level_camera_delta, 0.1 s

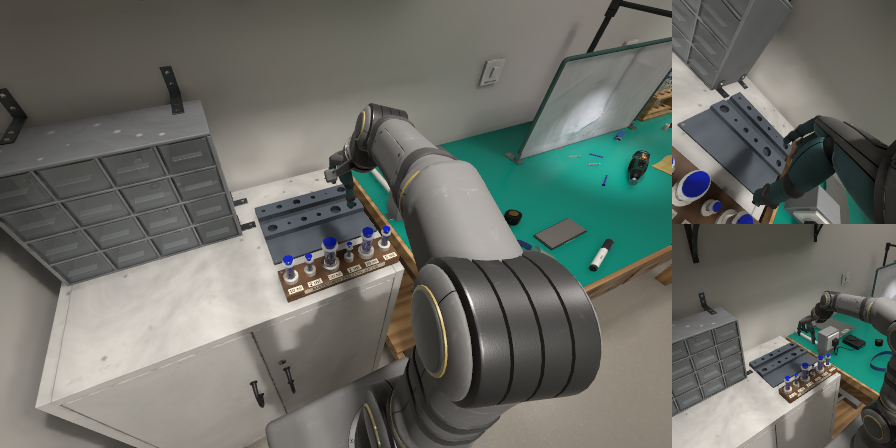R 11 413 495, 0 100 0, -40 0 92, 48, tips 13 -2 104, 13 81 106, 5 36 62. Base. Head -24 46. Camera 603, 0 72 70, 100 0 0

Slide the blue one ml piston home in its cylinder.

done
